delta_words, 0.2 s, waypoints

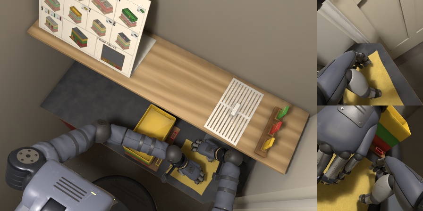R 239 1353 249, 0 100 1, -83 -1 56, 75, tips 15 2 124, 21 92 125, 4 92 125, -13 92 122, -27 90 109. L 172 1352 150, 0 100 0, -87 0 50, 75, tips 15 -1 125, 21 -92 125, 4 -92 126, -12 -92 121, -28 -93 108. Base. Camera 2115, 2 94 35, 100 -3 0

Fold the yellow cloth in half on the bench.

R left 1 down 11 close 1t500500500i500500500m500500500r500500500l499502500 L down 11 tipaway 0 open 1t500500500i500500500m500501500r500500500l500500500
